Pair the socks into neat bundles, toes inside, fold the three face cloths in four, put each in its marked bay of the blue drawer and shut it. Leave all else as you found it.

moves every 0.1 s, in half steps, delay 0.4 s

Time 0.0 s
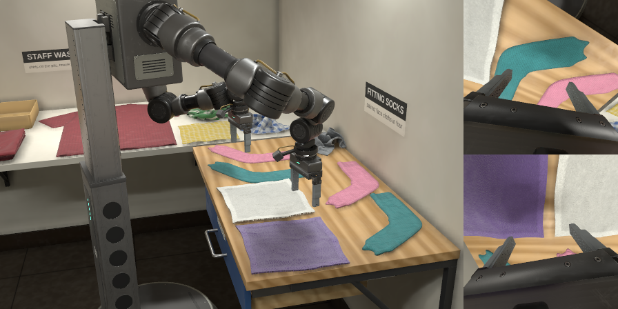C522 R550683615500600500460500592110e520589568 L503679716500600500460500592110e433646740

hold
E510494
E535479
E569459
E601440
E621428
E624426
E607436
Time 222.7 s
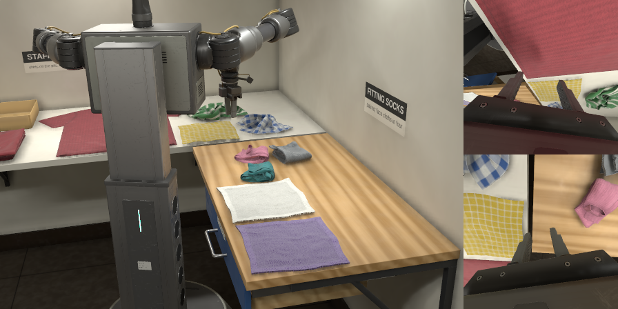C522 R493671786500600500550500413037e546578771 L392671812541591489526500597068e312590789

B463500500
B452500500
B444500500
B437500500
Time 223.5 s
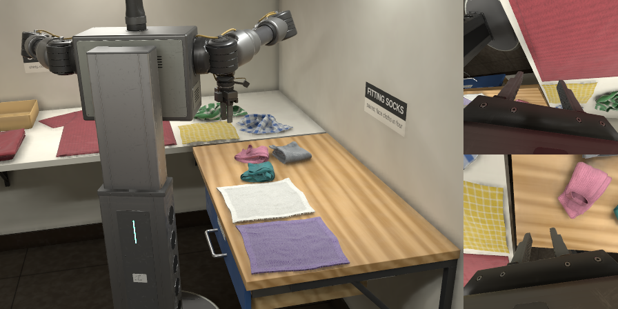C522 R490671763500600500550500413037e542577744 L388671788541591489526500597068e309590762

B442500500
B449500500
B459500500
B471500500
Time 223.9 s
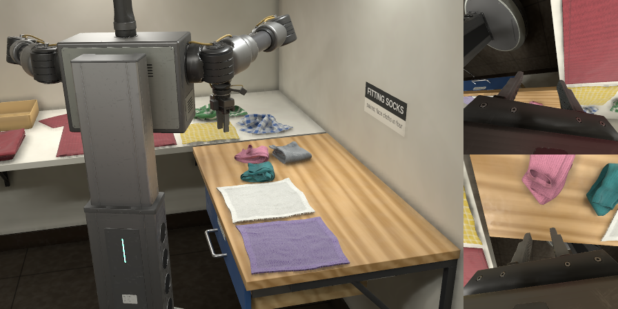C522 R486671735500600500550500413037e539578716 L385671760541591489526500597068e305590734

B483500500
B494500499
B500500495
B502500489
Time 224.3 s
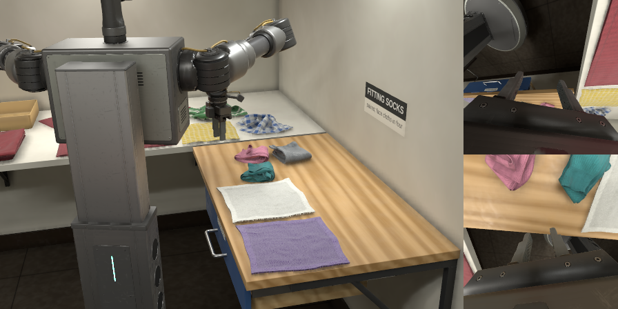C522 R484671714500600500550500413037e537578698 L382670740541591489526500597068e303590716

B502500482
B501500475
B501500468
R502500499 L502500499 B502500462
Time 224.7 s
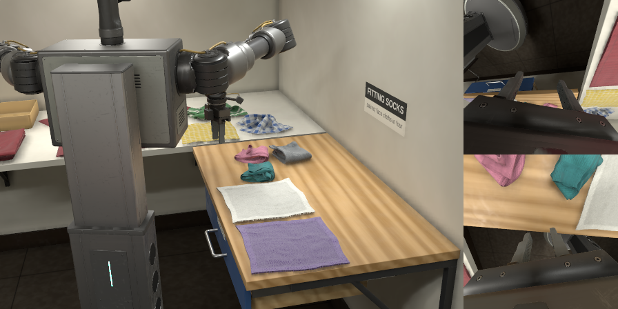C522 R484672712500600500549500413037e537578695 L383671738541591489527500596068e304590716

L503500501 B503500457
B503500452
R502500499 B504499446
B504499441
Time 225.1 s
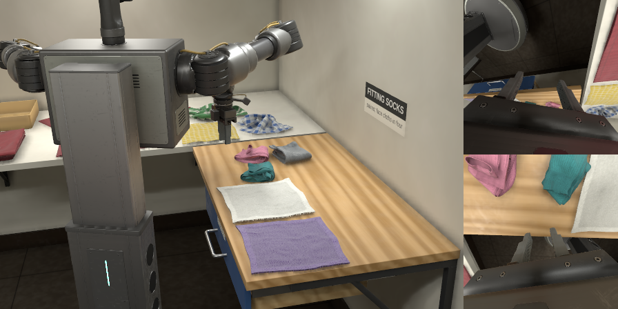C522 R492671707500600500542500409037e545577685 L393671741540591486534500594068e314590726

B504499436
L502500499 B504499432
B504499428
L502500499 B504499424
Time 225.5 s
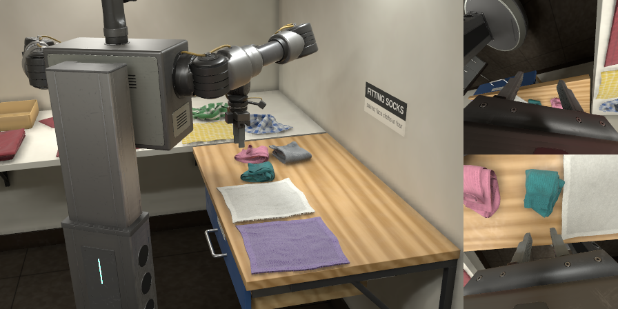C522 R506671696500600500528500404037e555578666 L413671744537591480547500588068e334590742

R500500497 B505499421
B505499418
B505499417
B505499415
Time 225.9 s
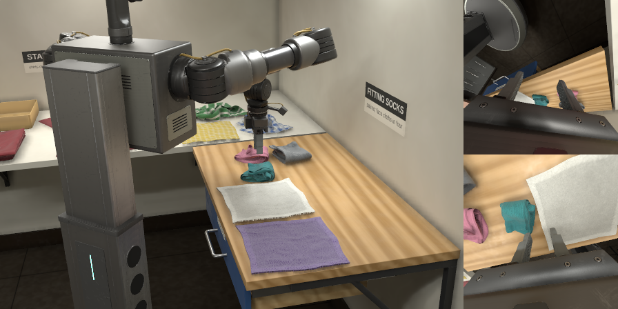C522 R524671675500600500506500400037e564578637 L445671743532591472566500575068e364590758

B506499413
B505499413
B505499411
B505499412
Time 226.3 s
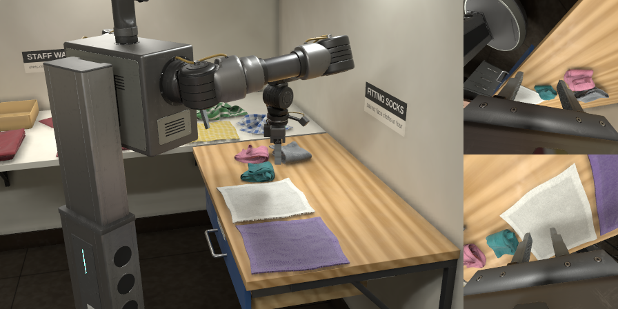C522 R536672652500600500484500401037e567578602 L473671736525591466581500559068e402590769

B505499412
B505499413
B505499416
B505499417
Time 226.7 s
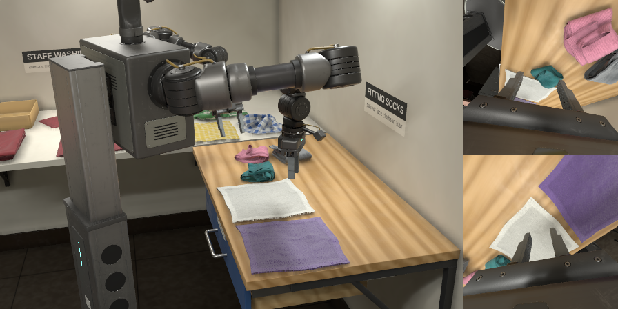C522 R544672623500600500460500408037e561578566 L504671720515591460593500537068e444590769

B504499420
B504499425
B504499427
B504499430
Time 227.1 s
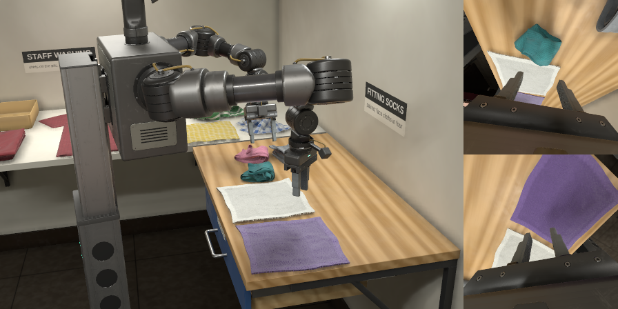C522 R543672593500600500438500421037e546578534 L530671696505591458599500512068e483590760

B503499435
B503499441
B503499445
B503499450
